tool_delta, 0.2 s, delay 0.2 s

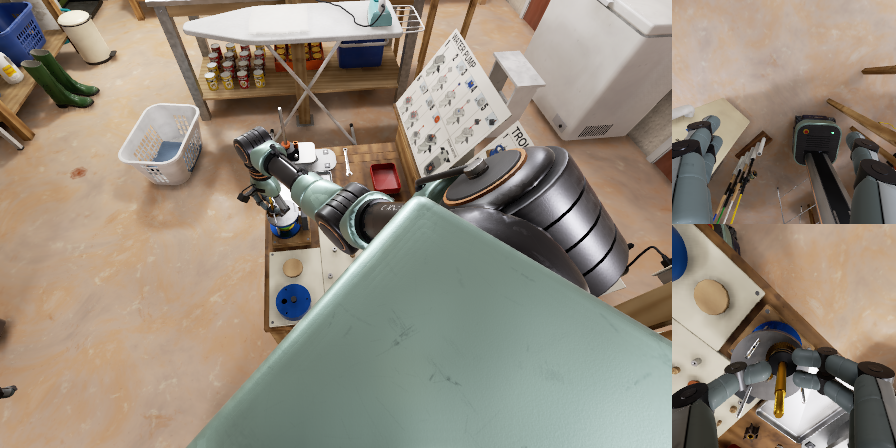R -180 732 526, 1 100 -3, -79 2 61, 19, tips 0 -20 130, 12 15 131, -12 16 131. L -597 589 -8, 0 100 0, 64 0 77, 126, tips 0 75 145, 12 -74 147, -12 -74 147. Base. Head -50 57. Camera 1674, 0 84 54, 100 0 0

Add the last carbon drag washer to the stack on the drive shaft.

R500499458500500500507t500496500i500504500m500504500 L500500500 B500500500
